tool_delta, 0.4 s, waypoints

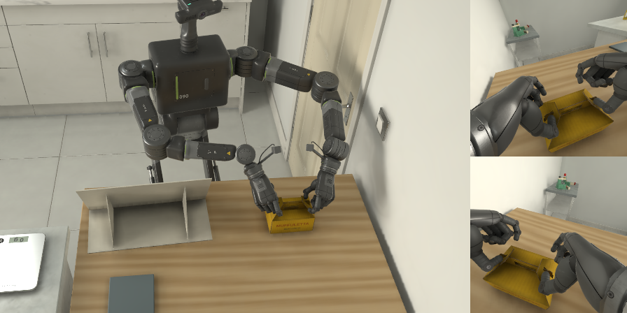R 216 1365 1193, 51 86 1, 13 -7 -99, 30, tips 15 16 107, 16 78 107, 6 44 74, -9 40 66, -21 39 60. L 309 1364 1206, -49 87 -12, -13 7 99, 30, tips 15 -16 107, 16 -78 108, 6 -43 74, -10 -40 66, -21 -39 59. Base. Camera 1466, 3 69 73, 100 -5 0

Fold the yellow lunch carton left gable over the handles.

R496500491499500500501t502499500i500500500m500500500r500500500l500500500 L498500493501500500499t502501501i500500500m500500500r500499499l500500500 B500500500
